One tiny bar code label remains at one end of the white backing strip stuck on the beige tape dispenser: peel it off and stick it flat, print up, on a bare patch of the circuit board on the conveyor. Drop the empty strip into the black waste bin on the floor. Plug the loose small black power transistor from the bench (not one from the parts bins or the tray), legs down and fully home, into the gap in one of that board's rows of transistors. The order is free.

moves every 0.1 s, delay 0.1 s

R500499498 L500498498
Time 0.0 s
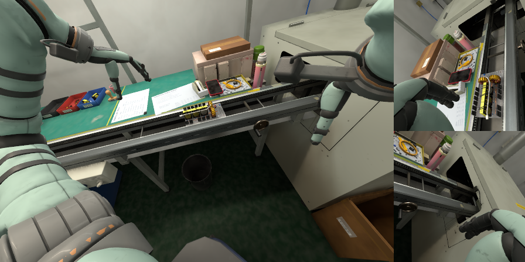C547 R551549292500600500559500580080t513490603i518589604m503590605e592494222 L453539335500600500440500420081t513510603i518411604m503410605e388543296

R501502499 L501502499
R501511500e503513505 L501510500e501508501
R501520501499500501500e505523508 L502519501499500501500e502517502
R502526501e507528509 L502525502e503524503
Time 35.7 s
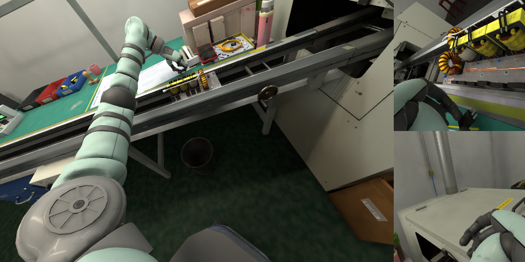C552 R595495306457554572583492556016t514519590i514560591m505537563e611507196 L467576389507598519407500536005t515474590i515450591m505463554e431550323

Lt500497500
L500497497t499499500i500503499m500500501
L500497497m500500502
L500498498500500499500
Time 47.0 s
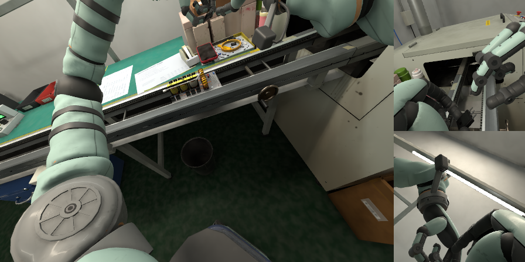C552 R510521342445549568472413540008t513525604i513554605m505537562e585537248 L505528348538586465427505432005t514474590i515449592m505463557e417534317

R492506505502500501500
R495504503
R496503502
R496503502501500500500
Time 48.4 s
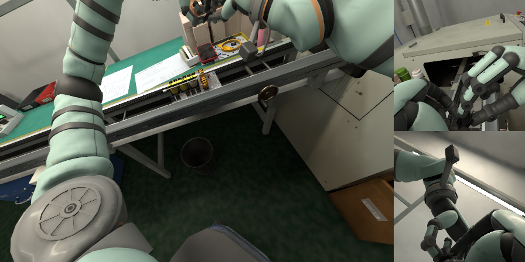C552 R506524345444547569472412538001t513530605i513550605m505537562e581541250 L505529348538586465427505432005t514474590i515449592m505463557e417534317

Ri501495500
Rt500502499i500498499
Rt501506497i501494497m500500499
Rt501509496i501493496m500500497
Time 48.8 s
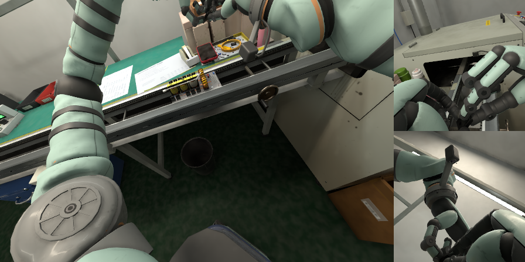C552 R506524345444547569472412538000t513532605i514547606m505537562e581541250 L505528348538586465427505432005t514474590i515449592m505463557e417534317

hold
Ri501494498m500500497
Ri501493498m500500497
hold
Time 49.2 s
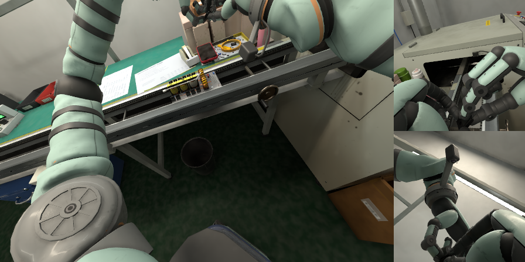C552 R506524345444547569472412538000t513533604i514547605m505537559e581541250 L505528348538586465427505432005t514474590i515449592m505463557e417534317

Rm500500497
hold
hold
Rm500500498
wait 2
Rm500501498 Lt500499500i500502499
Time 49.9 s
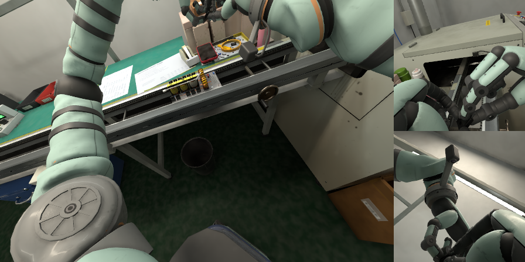C552 R506524345444547569472412538000t513533604i514546605m506537554e581541250 L505528348538586465427505432005t514474590i515449592m505463557e417534317

Lt501500500i500501500
Lt500501500i500499500
Lt500502500i500498500
Lt499503500i499497500
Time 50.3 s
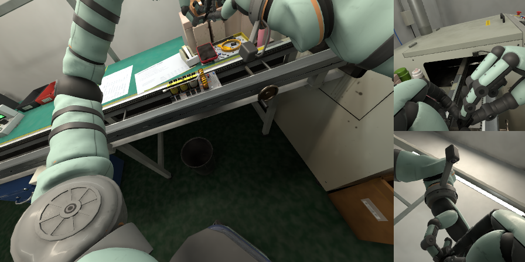C552 R506524345444547569472412538000t513533604i514546605m506538553e581541250 L505528348538586465427505432007t515475590i515448592m505463557e417534317

Lt499503500i499497500
Lt499507501i499492500m500500502
Lt500505500m500500504
Lt500503500
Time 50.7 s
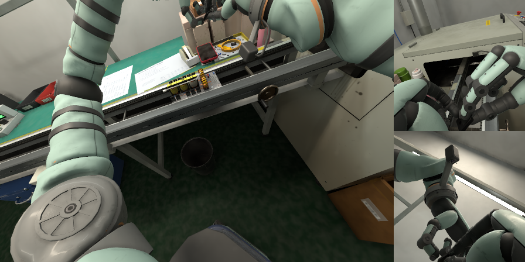C552 R506524345444547569472412538000t513533604i514546605m506538553e581541250 L505529348538586465427505432017t514482591i514441592m505463559e417534317

Lm500500503
Lm500500502
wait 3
L498495500
L495490503
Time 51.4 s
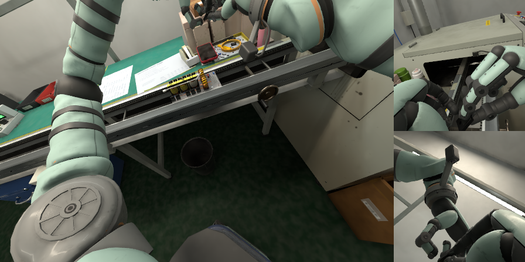C552 R506524345444547569472412538000t513533604i514546605m506538553e581541250 L504528348538586465427505432018t514482590i514439592m505463562e417533317

L491485508
L485481513
L486484512
L493491505
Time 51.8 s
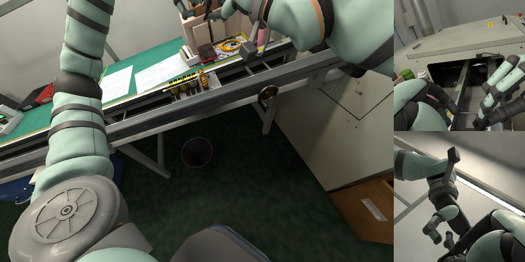C552 R506524345444547569473412538000t513533604i514546605m506538553e581541250 L500523352538586465427505432018t514482590i514439592m505463562e419531317

hold
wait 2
Lt500500501i500499501
Lt501504507i499493508
Lt500514513i498483513
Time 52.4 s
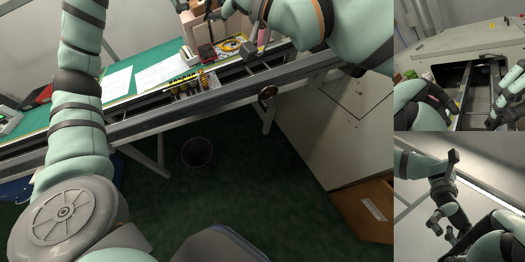C552 R506524345444547569472412538000t513533604i514546605m506538553e581541250 L499521354538586465427505432019t514482591i514439593m505463562e419531317

Lt500524512i499477510
Lt499523506
Li501489499
Lt499507499
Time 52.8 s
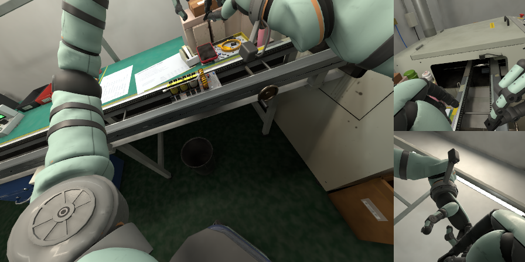C552 R506524345444547569472412538000t513533604i514546605m506538553e581541250 L499521354538586465427505432051t514503605i512416605m505463562e419531317

hold
hold
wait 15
Rt501507498
hold
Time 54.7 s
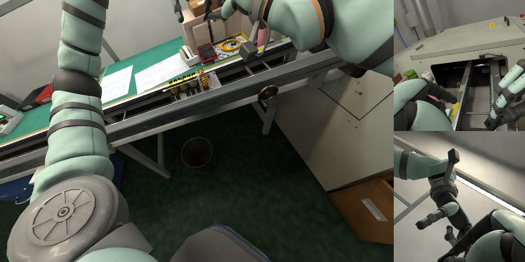C552 R506524345444547569472412538000t513533604i514546605m506538553e581541250 L499521354538586465427505432060t513510603i513411604m505463562e419531317

hold
hold
hold
R514510494507497502500 L511500495496497500500t500494501i500506501
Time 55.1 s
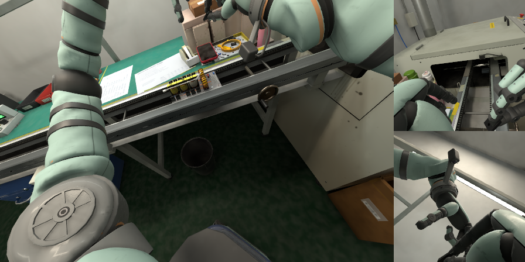C552 R506524345444547569472412538000t513533604i514546605m506538553e581541250 L499521354538586465427505432060t513510603i513411604m505463562e419531317

R529522489515494504500 L522502491492495499500t500488501i500513502
R538526485517493504500 L528503490491494500500t500485501i500517501
R541524482518494504500 L526501490491494500500t500488500i500514500
R542521478518494503500 L524500489491494499500t500489500i500512500
